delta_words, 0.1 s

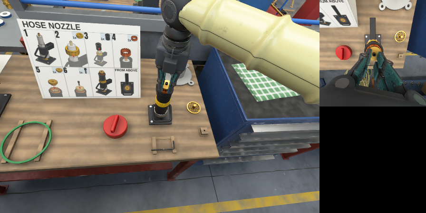R 64 370 327, 1 100 1, 98 -1 -22, 17. Camera 599, 10 84 54, 99 -11 0

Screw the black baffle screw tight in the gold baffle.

R right 5 down 1 ccw 20
